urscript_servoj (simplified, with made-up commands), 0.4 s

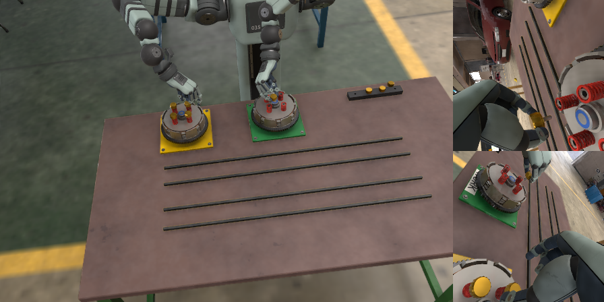R joints 160 67 28 110 49 -36 -101, 434 -305 158, -1 0 -100, 50 87 0, 35, tips 12 6 105, 12 72 106, 5 36 62, -9 34 55. L joints 139 -4 63 122 59 22 -31, 454 -29 146, 52 37 -77, -60 80 -2, 10, tips 13 -23 104, 14 -53 105, 6 -38 53, -8 -35 47. Torso joints 664. Base. Camera 1397 -192 1052, -63 -1 -78, 9 99 -9
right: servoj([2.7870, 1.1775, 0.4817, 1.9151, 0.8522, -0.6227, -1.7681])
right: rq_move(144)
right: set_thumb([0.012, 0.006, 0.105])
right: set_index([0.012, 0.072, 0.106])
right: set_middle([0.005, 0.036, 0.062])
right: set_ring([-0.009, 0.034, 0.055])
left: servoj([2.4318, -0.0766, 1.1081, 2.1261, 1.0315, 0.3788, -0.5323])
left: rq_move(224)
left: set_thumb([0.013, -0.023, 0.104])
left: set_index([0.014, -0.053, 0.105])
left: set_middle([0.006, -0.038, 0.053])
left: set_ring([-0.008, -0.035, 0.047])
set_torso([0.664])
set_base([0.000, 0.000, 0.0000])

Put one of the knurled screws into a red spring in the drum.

right: servoj([2.7854, 1.1758, 0.4836, 1.9166, 0.8504, -0.6219, -1.7647])
right: rq_move(143)
right: set_middle([0.005, 0.036, 0.061])
right: set_ring([-0.009, 0.034, 0.054])
left: servoj([2.4378, -0.2028, 1.1047, 2.0871, 1.0865, 0.3997, -0.4978])
left: rq_move(255)
left: set_thumb([0.016, -0.039, 0.099])
left: set_index([0.016, -0.038, 0.099])
left: set_ring([-0.008, -0.036, 0.047])
set_base([0.000, 0.000, 0.0002])
